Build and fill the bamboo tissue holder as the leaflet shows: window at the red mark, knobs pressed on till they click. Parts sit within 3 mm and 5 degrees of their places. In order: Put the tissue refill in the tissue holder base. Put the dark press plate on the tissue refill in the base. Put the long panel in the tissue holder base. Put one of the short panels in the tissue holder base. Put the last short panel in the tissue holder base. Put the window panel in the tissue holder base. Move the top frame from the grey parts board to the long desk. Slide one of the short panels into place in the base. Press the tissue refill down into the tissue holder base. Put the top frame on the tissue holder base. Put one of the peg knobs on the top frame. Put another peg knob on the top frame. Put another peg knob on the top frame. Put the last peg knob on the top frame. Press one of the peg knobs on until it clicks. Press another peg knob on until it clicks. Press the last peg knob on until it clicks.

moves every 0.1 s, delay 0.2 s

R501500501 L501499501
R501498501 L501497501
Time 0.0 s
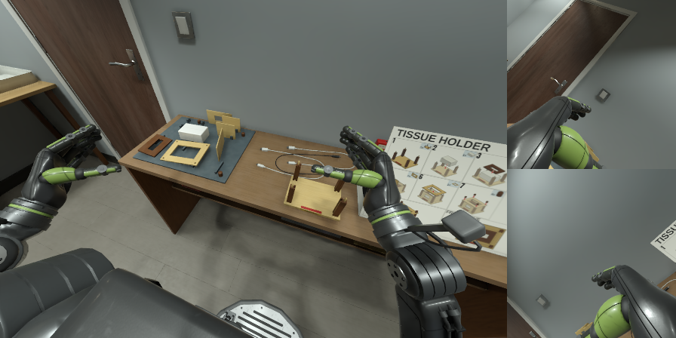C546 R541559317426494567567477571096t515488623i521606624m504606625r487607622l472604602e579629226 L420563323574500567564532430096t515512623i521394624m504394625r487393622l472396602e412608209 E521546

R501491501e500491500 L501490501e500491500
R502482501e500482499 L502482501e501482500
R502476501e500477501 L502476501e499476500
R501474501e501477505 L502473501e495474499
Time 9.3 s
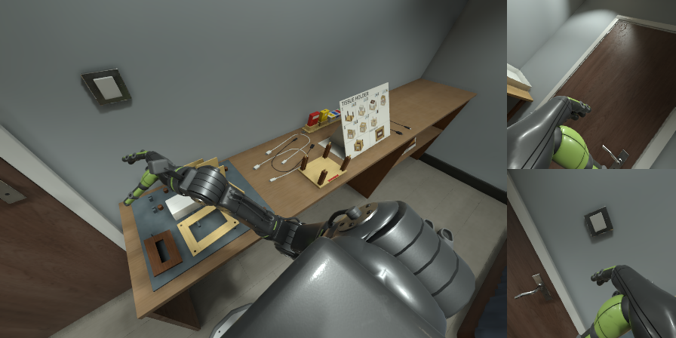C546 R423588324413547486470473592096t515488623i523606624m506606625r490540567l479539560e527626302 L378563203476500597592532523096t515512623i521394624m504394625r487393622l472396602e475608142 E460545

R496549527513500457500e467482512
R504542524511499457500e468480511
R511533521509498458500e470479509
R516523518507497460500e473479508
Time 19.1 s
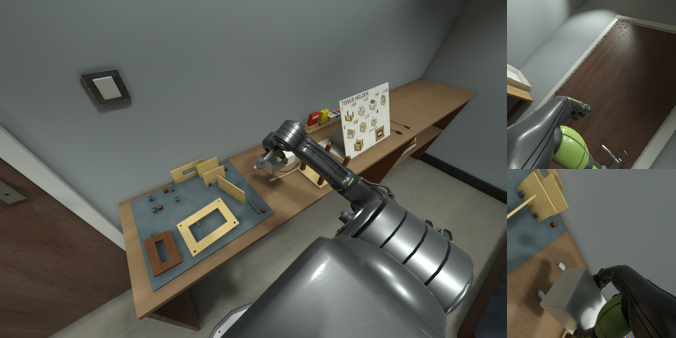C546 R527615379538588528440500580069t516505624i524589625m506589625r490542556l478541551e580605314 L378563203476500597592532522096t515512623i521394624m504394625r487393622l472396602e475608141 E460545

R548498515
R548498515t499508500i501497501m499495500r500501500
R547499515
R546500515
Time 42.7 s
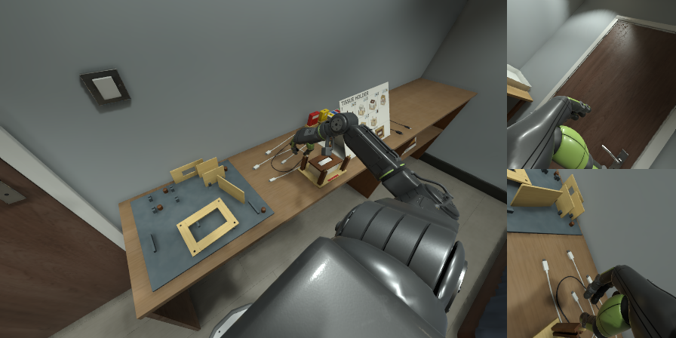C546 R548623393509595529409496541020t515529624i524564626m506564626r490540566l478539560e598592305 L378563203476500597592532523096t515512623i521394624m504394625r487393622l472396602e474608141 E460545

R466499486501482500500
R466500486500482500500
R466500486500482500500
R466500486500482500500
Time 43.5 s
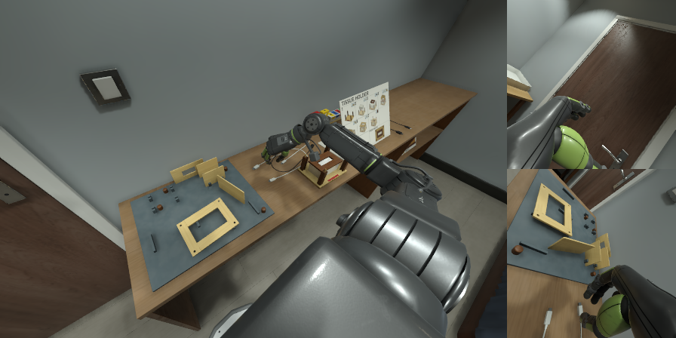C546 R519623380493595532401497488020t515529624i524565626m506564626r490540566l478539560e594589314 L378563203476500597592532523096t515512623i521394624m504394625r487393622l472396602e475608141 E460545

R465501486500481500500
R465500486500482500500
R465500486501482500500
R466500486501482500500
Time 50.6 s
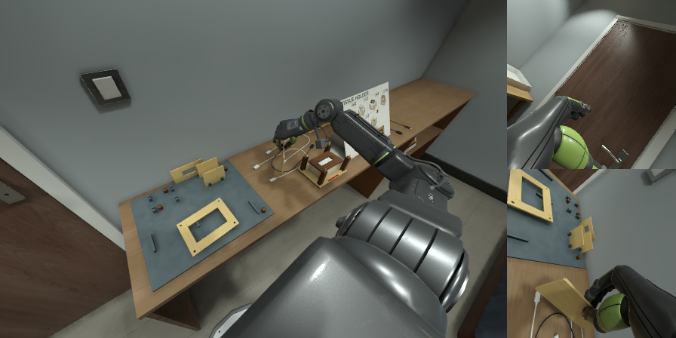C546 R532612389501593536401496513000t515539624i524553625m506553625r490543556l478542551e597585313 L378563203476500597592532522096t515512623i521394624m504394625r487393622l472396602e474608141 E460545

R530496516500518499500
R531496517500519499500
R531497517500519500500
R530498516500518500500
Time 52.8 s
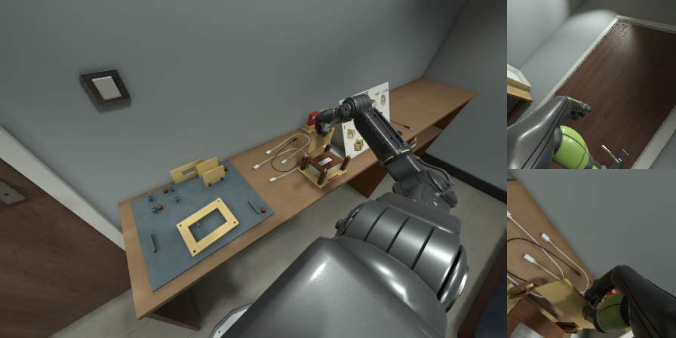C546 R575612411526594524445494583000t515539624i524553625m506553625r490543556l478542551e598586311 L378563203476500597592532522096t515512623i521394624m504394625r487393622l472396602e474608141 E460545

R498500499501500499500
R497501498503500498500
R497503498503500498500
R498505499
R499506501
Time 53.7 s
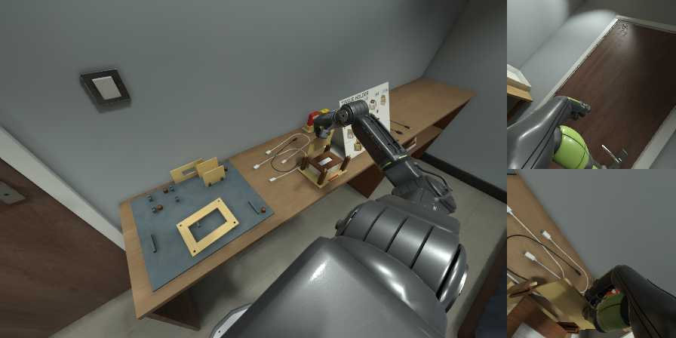C546 R575615410528592527445492583000t515539624i524553626m506553625r490543556l478542551e598589309 L378563203476500597592532522096t515512623i521394624m504394625r487393622l472396602e474608141 E460545

R499500500499499500500
R499500500498498500500
hold
hold
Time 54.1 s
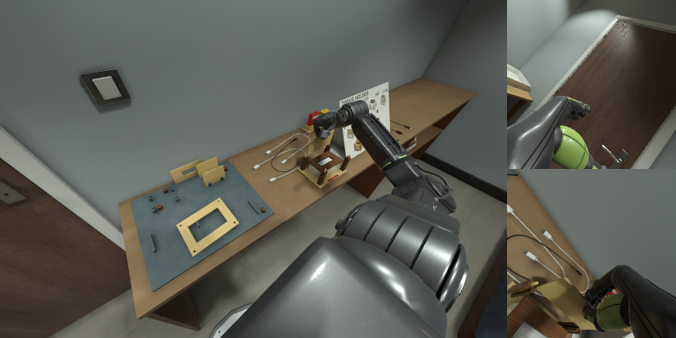C546 R575616410527593526444493583000t515539624i523553626m506553625r490543556l478542551e598589309 L378563203476500597592532523096t515512623i521394624m504394625r487393622l472396602e474608141 E460545

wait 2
R499500500500499500500
R499502501
R498504500
hold
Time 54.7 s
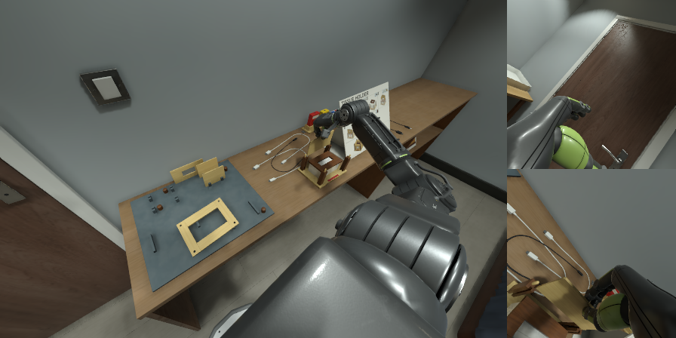C546 R575616410527593526443494582000t515539624i523553626m506553625r490543556l478542551e598588309 L378563203476500597592532522096t515512623i521394624m504394625r487393622l472396602e474608141 E460545

R497502499
hold
R498502500
R499502500
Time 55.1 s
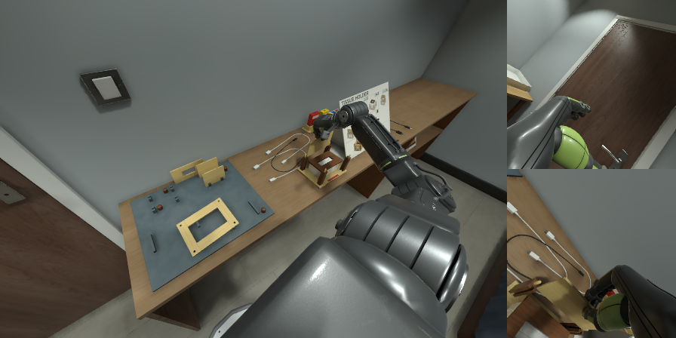C546 R574617410527593526443494582000t515539624i523553626m506553625r490543556l478542551e597589309 L378563203476500597592532522096t515512623i521394624m504394625r487393622l472396602e474608141 E460545

R499503500
R499503500
R499503500
hold
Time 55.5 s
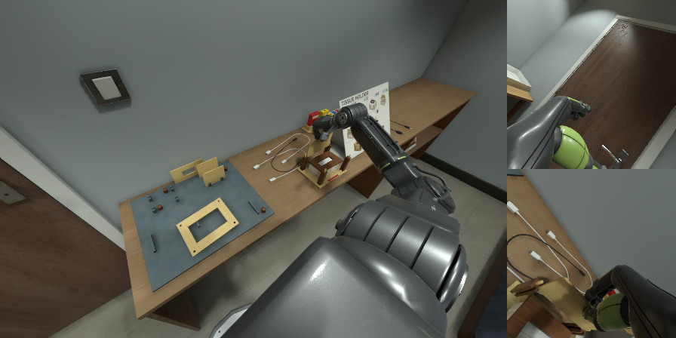C546 R574618410527593526443494582000t515539624i523553626m506553625r490543556l478542551e597589309 L378563203476500597592532522096t515512623i521394624m504394625r487393622l472396602e474608141 E460545

hold
hold
R500503501499500501500
R501508502498500502500e500498501
R501515502498500502500e499500501
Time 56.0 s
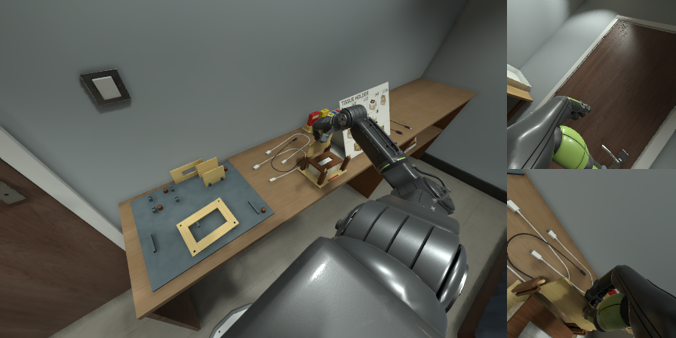C546 R574619410527593526443494582000t515539624i523553626m506553625r490543556l478542551e597590308 L378563203476500597592532522096t515512623i521394624m504394625r487393622l472396602e474608141 E460545

R500520502
R499525501499500501500
R499525500
R498521499
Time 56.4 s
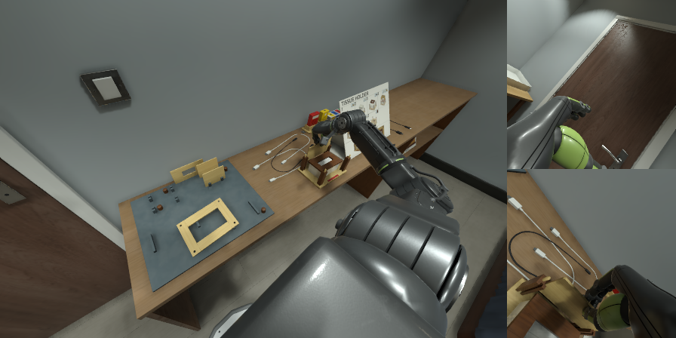C546 R575626411524594523443494582000t515539624i523553626m506553625r490543556l478542551e597590309 L378563203476500597592532522096t515512623i521394624m504394625r487393622l472396602e474608141 E460545

R498516500
R499509501
R499506500
hold
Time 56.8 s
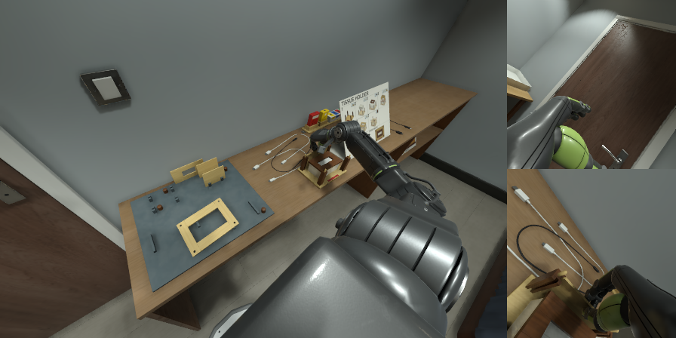C546 R575635411524594523443494582000t515539624i523553626m506553625r490543556l478542551e595594308 L378563203476500597592532522096t515512623i521394624m504394625r487393622l472396602e474608141 E460545

hold
Rt501510497i500495498m499495498
Rt500503499i500498499m500498499
Rt500499500i500501500m500501500
Rt500497500i499503500m500503500
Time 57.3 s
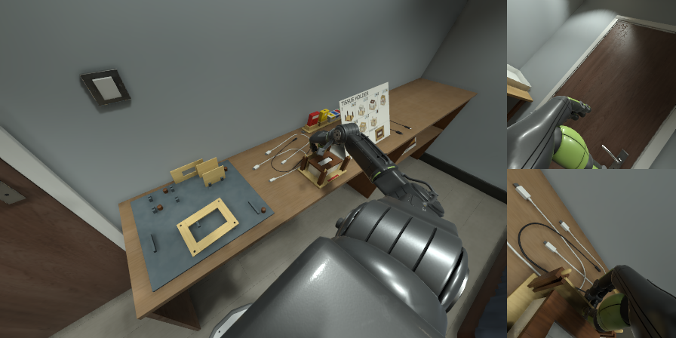C546 R575637411524594523443494582000t515539624i524554626m506553626r490543556l478542551e595594308 L378563203476500597592532522096t515512623i521394624m504394625r487393622l472396602e474608141 E460545

Rt500495500i499505500m500505500
Rt500492500i500509500m500509500r500500503l500499504
Rt500495500i500507500m500506500r500499504l500499503
Ri500504500r500498507l501498506
Rr500499504l500500503
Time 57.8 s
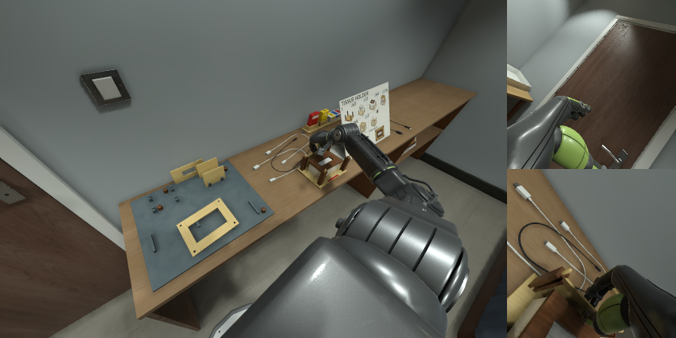C546 R575637411524594523443494582011t515533625i523559626m506559625r490542557l478541551e595594308 L378563203476500597592532522096t515512623i521394624m504394625r487393622l472396602e474608141 E460545

Rr500501503l500501503
R499497500r500500502l500500502
R499486500r500500502
R499477500t500501500i501499500
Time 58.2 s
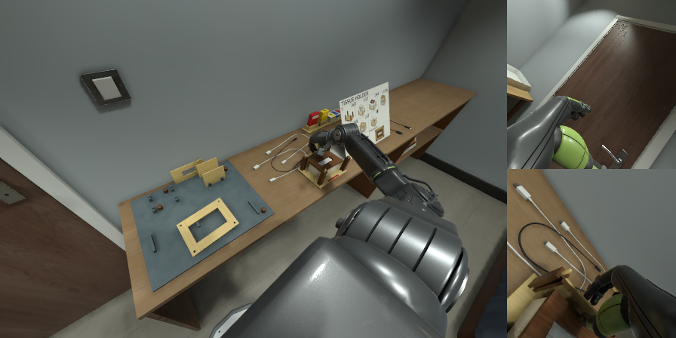C546 R575637411524594523443494582017t515531624i523563626m506562625r490541563l478540557e595594308 L378563203476500597592532523096t515512623i521394624m504394625r487393622l472396602e474608141 E460545

R499482500r500500501l501500501
Rr500499501l501500501
hold
Rr500499501l500499501
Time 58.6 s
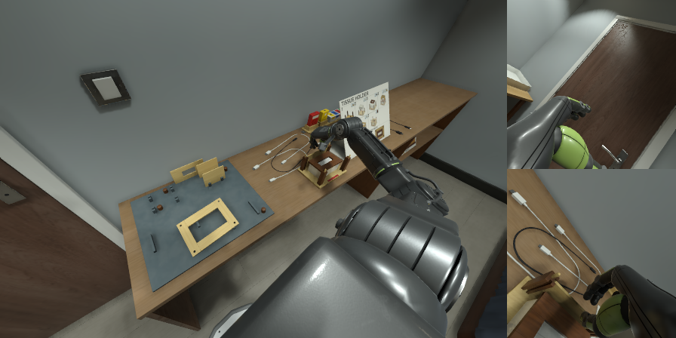C546 R575631411524594523443494582016t515531624i524562626m506562625r490541565l478540558e596592308 L378563203476500597592532522096t515512623i521394624m504394625r487393622l472396602e474608141 E460545

R498497500t500498500i500502500m500502500
R497489500
R493482499
R477484495498500503500
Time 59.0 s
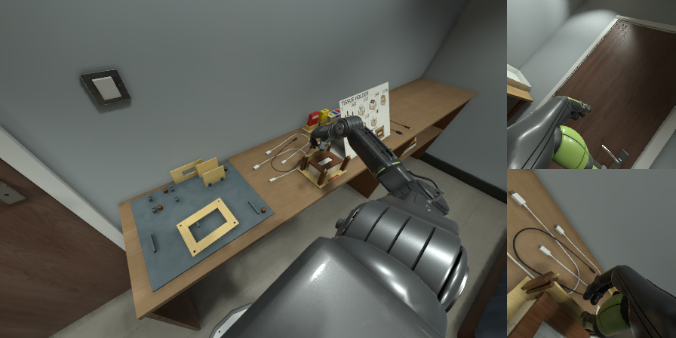C546 R575630410524594523443494582017t515531624i524563626m506563625r490540566l478539560e596592308 L378563203476500597592532523096t515512623i521394624m504394625r487393622l472396602e474608141 E460545

R460491490496500505500
R450496489495500506500
R448498488494500506500
R449499488494500507500
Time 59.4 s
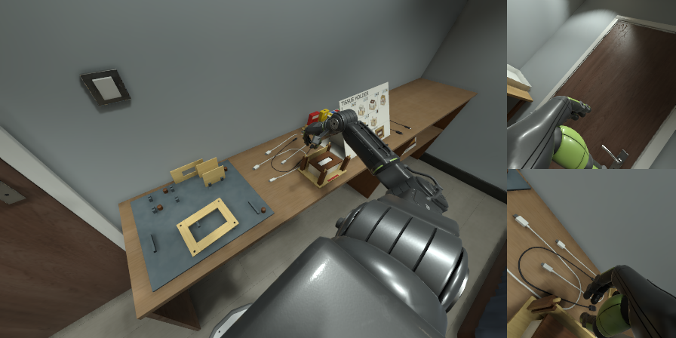C546 R563625408519596520443494582019t515530624i524564626m506564626r490540566l478539560e595591310 L378563203476500597592532523096t515512623i521394624m504394625r487393622l472396602e474608141 E460545

R450499488495500507500
R449499488495500507500
R448499488495500507500
R448499488494500507500
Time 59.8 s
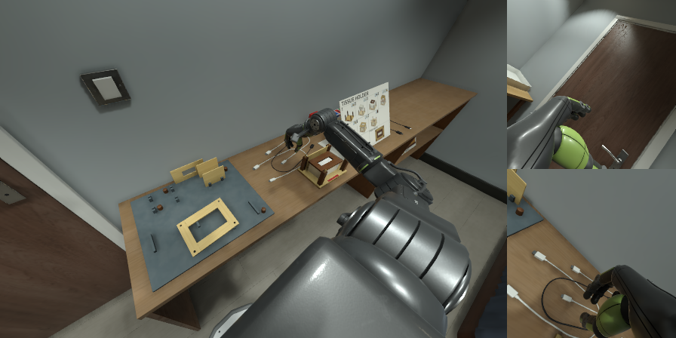C546 R541625402509599512444495583019t515530624i524564626m506564626r490540566l478539560e591592314 L378563203476500597592532522096t515512623i521394624m504394625r487393622l472396602e475608141 E460545

R449499488494500507500
R449499487495499507500
R449500487495499507500
R450500488495500506500
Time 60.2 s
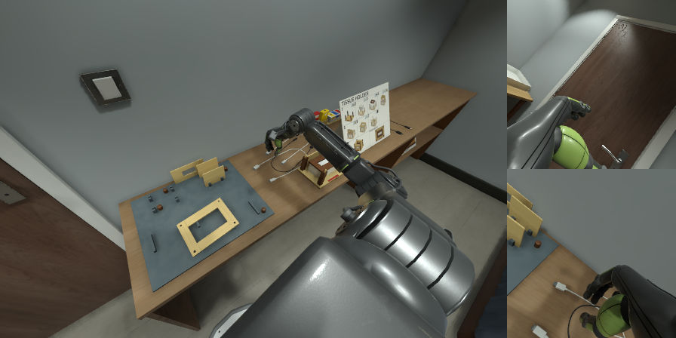C546 R519625397499600503444497583019t515530624i524564626m506564626r490540566l478539560e583596320 L378563203476500597592532523096t515512623i521394624m504394625r487393622l472396602e475608141 E460545

R451499488495500506500
R451499488495500507500
R452500488495500507500
R452500488495500506500
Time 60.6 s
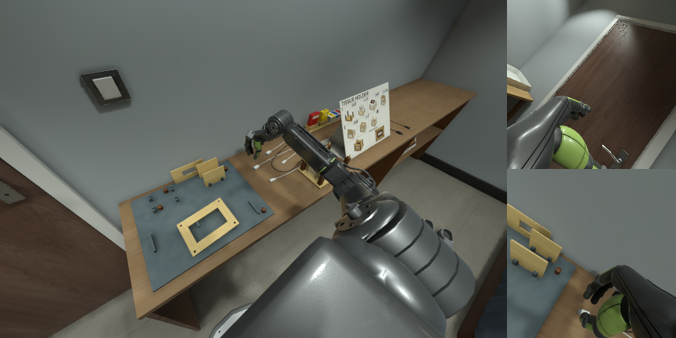C546 R498625391490599496444498583019t515530624i524564626m506564626r490540566l478539560e570601324 L378563203476500597592532523096t515512623i521394624m504394625r487393622l472396602e475608141 E460545

R453500488495500506500
R454500489495500506500
R454500489495500506500
R454500489496500506500
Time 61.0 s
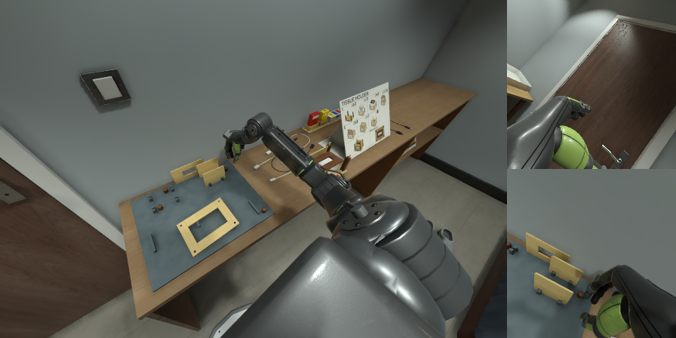C546 R477625386481597488444499583019t515530624i524564626m506564626r490540566l478539560e556605326 L378563203476500597592532523096t515512623i521394624m504394625r487393622l472396602e475608141 E460545

R457501489496500506500
R471505492497500504500
R487509496499500502500
R497507499
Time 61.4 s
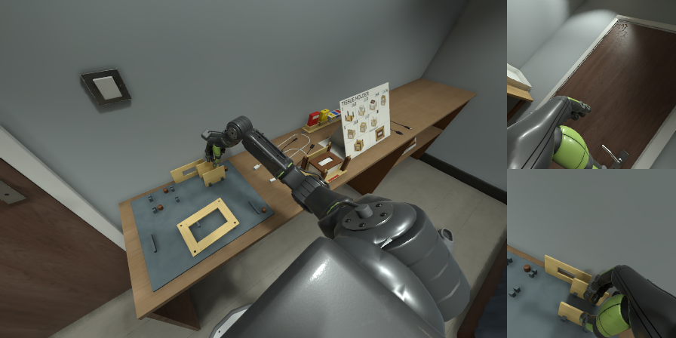C546 R458625381473594482444500583019t515530624i524564626m506564626r490540566l478539560e543608327 L378563203476500597592532523096t515512623i521394624m504394625r487393622l472396602e475608141 E460545

hold
hold
hold
hold
hold
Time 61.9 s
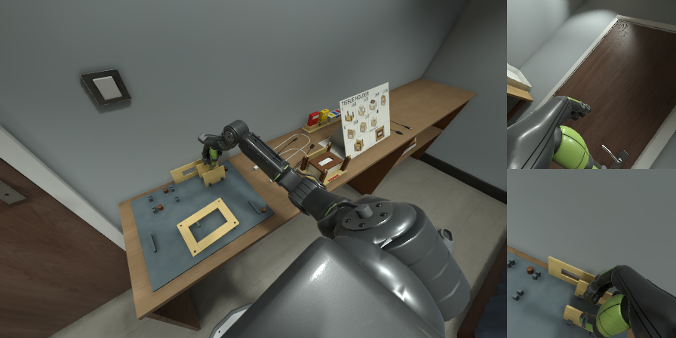C546 R456628381472594482444499583019t515530624i524564626m506564626r490540566l478539560e540609326 L378563203476500597592532522096t515512623i521394624m504394625r487393622l472396602e475608141 E460545

R501500500
R502500500
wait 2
R500499500
hold
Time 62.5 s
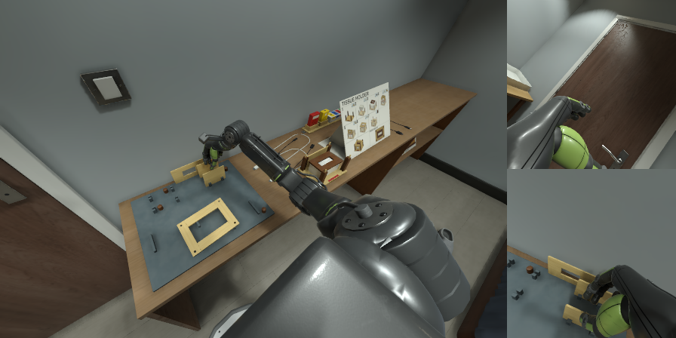C546 R457628381472594482444499583019t515530624i524564626m506564626r490540566l478539560e541609326 L378563203476500597592532522096t515512623i521394624m504394625r487393622l472396602e475608141 E460545

R500506500
R499517499500499501500
R499524499
R499522500
R500515500
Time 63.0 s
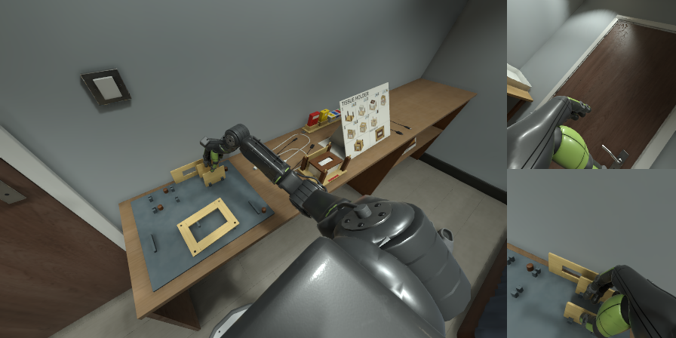C546 R457633381471594481443499582019t515530624i524564626m506564626r490540566l478539560e541610325 L378563203476500597592532522096t515512623i521394624m504394625r487393622l472396602e475608141 E460545

R500507499
hold
hold
hold
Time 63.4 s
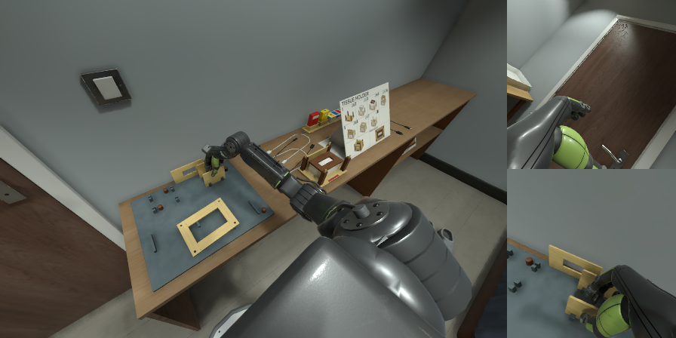C546 R456638381471594481443499582019t515530624i524564626m506564626r490540566l478539560e541612323 L378563203476500597592532522096t515512623i521394624m504394625r487393622l472396602e475608141 E460545

Rt500506500i500494500m500495500
hold
Rt500506500i500493500m500494500
Rt500505500i499493500m500494500
Rt500505500i500493500m500494500
Rt500505500i500494500m500494500
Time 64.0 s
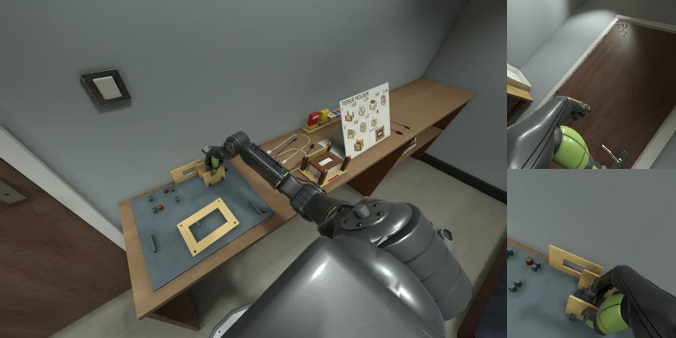C546 R456638381471594481443499582008t515535625i524558626m506559626r490540566l478539560e541612323 L378563203476500597592532522096t515512623i521394624m504394625r487393622l472396602e475608141 E460545

Rt500502499i500497499m500499499
Rt501507497i498495498m500498498r500500499l501500499
R500496500t502513495i498494497m500496497r500500497l501500497
R500490500t502517494i498495497m499495497
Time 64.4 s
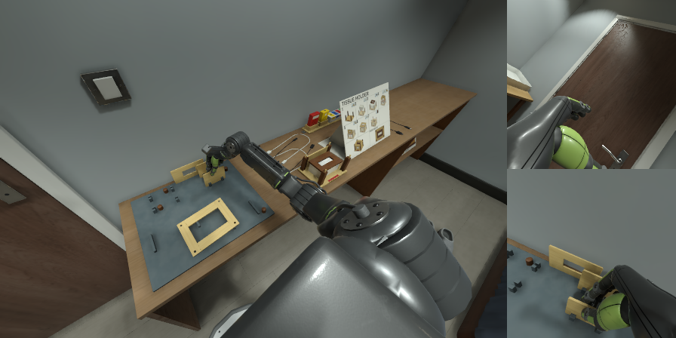C546 R456638381471594481443499582001t515537625i525553626m506554626r490540566l478539560e541612323 L378563203476500597592532522096t515512623i521394624m504394625r487393622l472396602e475608141 E460545

R500484501i499496498r500500497l501500497
R500479500i499496498r500500497l501501497
R500481500t503515495i499496498m500497499
Rr500500497l500500498
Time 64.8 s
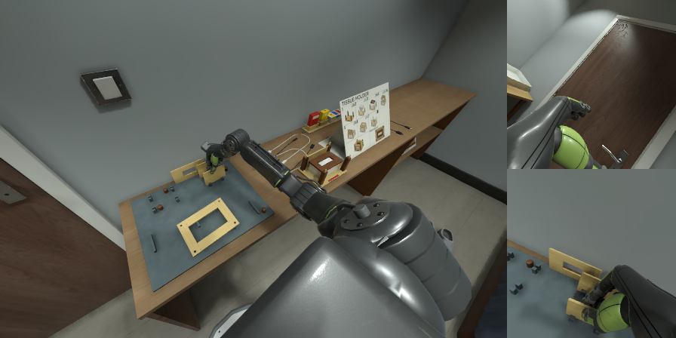C546 R456635381471594481443499582000t514537625i523551626m506552624r490540563l479539557e541611324 L378563203476500597592532522096t515512623i521394624m504394625r487393622l472396602e475608141 E460545

Ri499497498m500495498r500501497l500500498
hold
hold
R507492502500502500500t504515495r500501498l500501498
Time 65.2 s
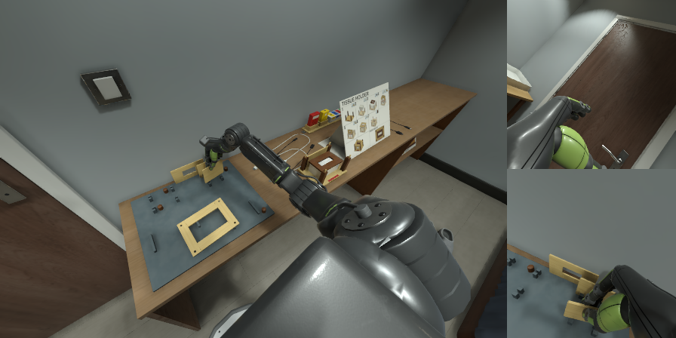C546 R456630381471594481443499582000t514537624i523550626m506554625r490540559l479539554e541610325 L378563203476500597592532522096t515512623i521394624m504394625r487393622l472396602e475608141 E460545

R516484504499505500500
R531481507499511500500
R543482508500515500500r500501499l500501499
R549482510500517500500
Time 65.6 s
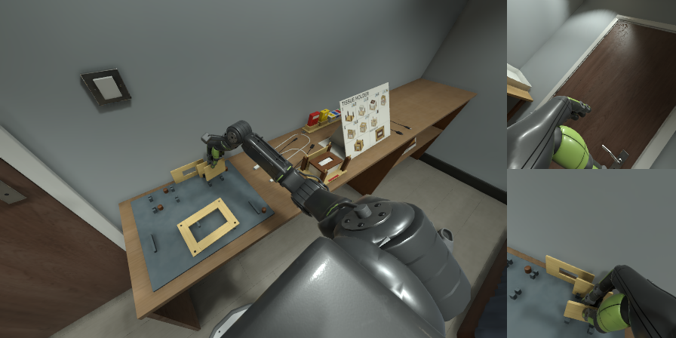C546 R460627381471594482446499584000t514537624i523550626m506553625r490541557l478540552e543609325 L378563203476500597592532522096t515512623i521394624m504394625r487393622l472396602e475608141 E460545

R550482511499517500500
R549484511499517500500i500497498r499501499l500501500
R549484511499517499500
R549486511499518499500
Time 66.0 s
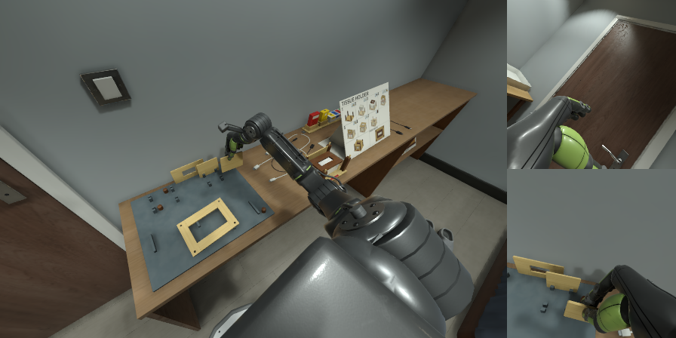C546 R479619386467594489468500595000t514537624i523550626m506553625r490542556l478541551e556609324 L378563203476500597592532522096t515512623i521394624m504394625r487393622l472396602e475608141 E460545

R549487511499518499500
R550489511499518499500
R550490511500518500500
R550492511500517500500
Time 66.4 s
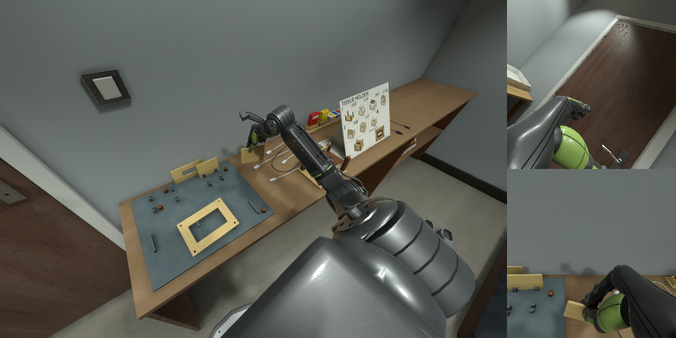C546 R501614390465594497494501600000t514537624i524550625m506553625r489543556l478542551e567606321 L378563203476500597592532522096t515512623i521394624m504394625r487393622l472396602e475608141 E460545

R550494511499517499500
R550495511499518499500
R549496511499519499500
R550496511500518499500t504515495i499498499m500494497
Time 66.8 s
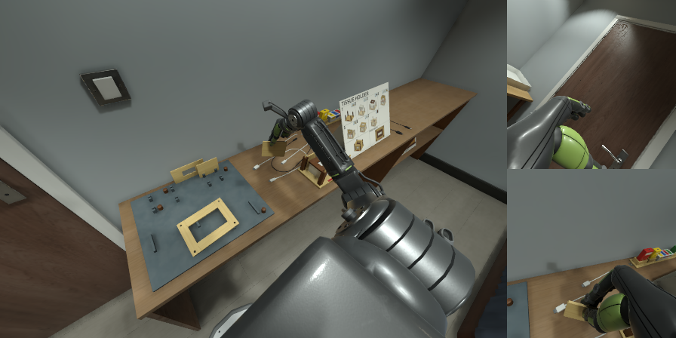C546 R523610395465594506520501598000t514537624i524550625m506553625r489543556l478542551e576605317 L378563203476500597592532522096t515512623i521394624m504394625r487393622l472396602e475608141 E460545

R549496511500518499500
R548497511499518499500
R548497511499518499500
R547498511500517499500
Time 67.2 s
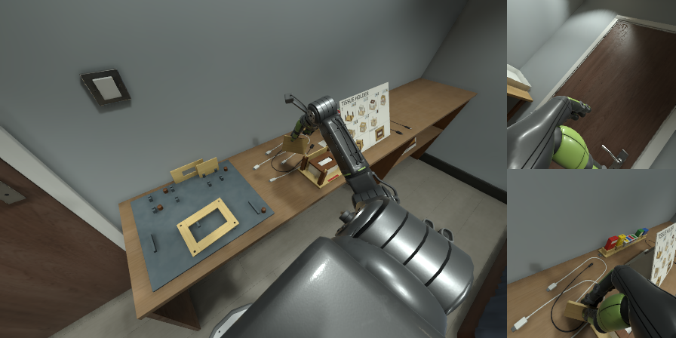C546 R545609400468594515546502589000t514537624i524550626m506553625r489543556l478542551e581603314 L378563203476500597592532522096t515512623i521394624m504394625r487393622l472396602e475608141 E460545

R547499510500517499500
R546500510500517499500
R545500511500517499500e506492502
R545500511500517500500e506490504
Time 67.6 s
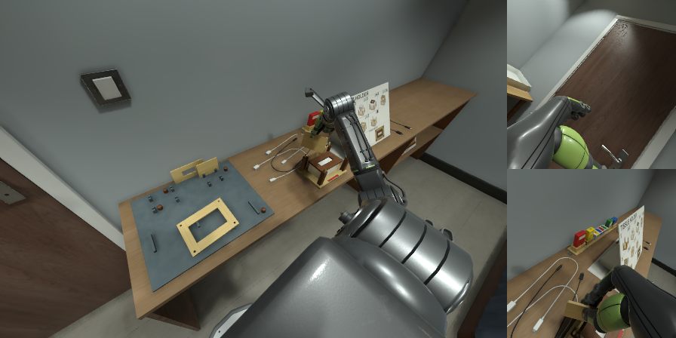C546 R566608405473594521567502574000t514537624i523550626m507553625r489543556l478542551e583602314 L378563203476500597592532522096t515512623i521394624m504394625r487393622l472396602e475608141 E460545

R545501510499517500500e505489505
R544501510499517499500
R541501510500516499500
R527506507500511499500
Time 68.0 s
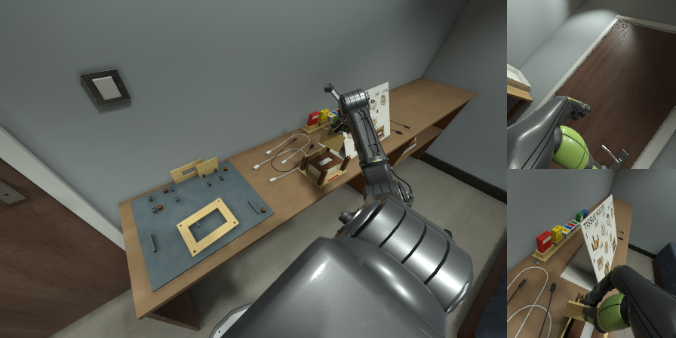C546 R586609410478594527584504555000t514537624i523550626m507553625r489543556l478542551e586598315 L378563203476500597592532522096t515512623i521394624m504394625r487393622l472396602e474608141 E460545

R512509503500505499500
R502507501
hold
hold
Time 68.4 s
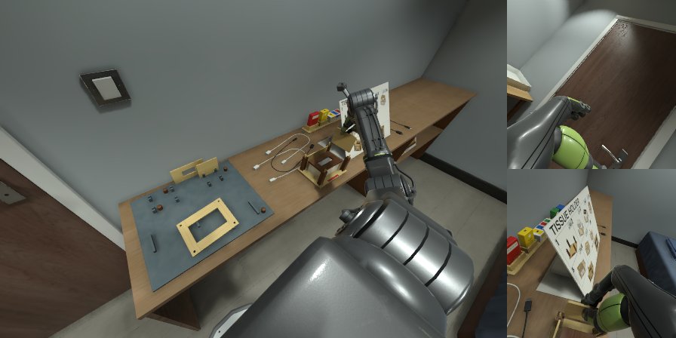C546 R599611413483594529591504541000t514537624i523550626m507553625r489543556l478542551e586595317 L378563203476500597592532522096t515512623i521394624m504394625r487393622l472396602e474608141 E460545

R498499500t505515494m499493496
hold
hold
R498499500
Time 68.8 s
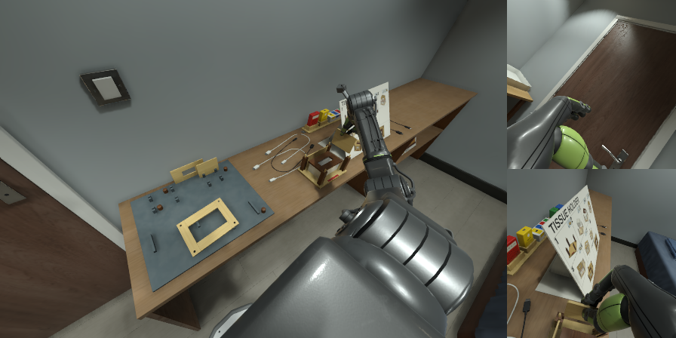C546 R600612413484594529591503540000t514537624i523550626m507553624r489543556l478542551e586595317 L378563203476500597592532523096t515512623i521394624m504394625r487393622l472396602e474608141 E460545

R497499500
hold
hold
hold
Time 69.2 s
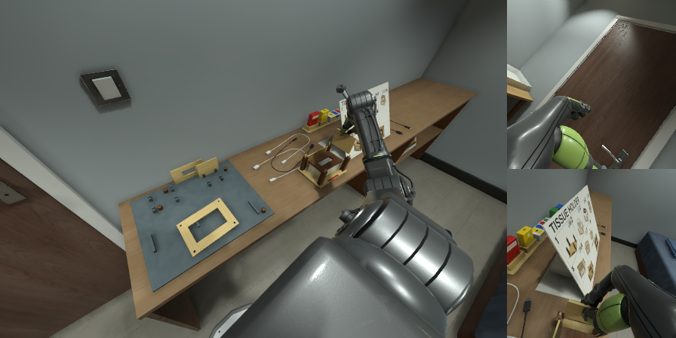C546 R599612413484594529591503541000t515537624i523550626m506553624r489543556l478542551e586595317 L378563203476500597592532522096t515512623i521394624m504394625r487393622l472396602e474608141 E460545

R499497498506499501500
R500496496510497501500
R501499496507498501500
R500501499
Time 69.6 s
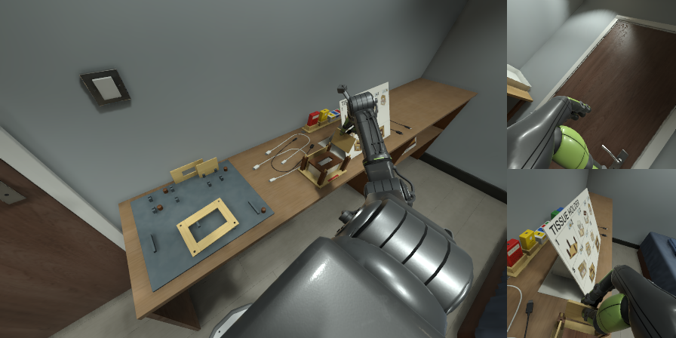C546 R599612412483592534591502542000t515537624i523550626m506553624r489543556l478542551e586597316 L378563203476500597592532522096t515512623i521394624m504394625r487393622l472396602e474608141 E460545

R499504500
R498507501
R498507500
R498505500
